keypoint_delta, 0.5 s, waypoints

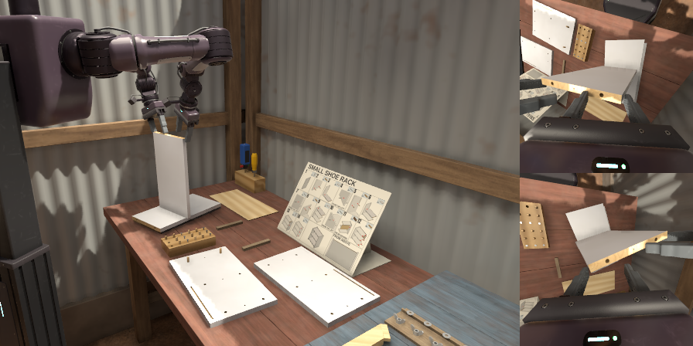R -300 327 1493, -24 92 30, -59 -38 71, 65. L -412 341 1578, 28 92 -26, -69 38 61, 66. Base. Camera 711, 0 31 95, 100 -1 0

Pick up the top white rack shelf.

R498501502504503494492493508 L501504497505499496497501500 B500500500
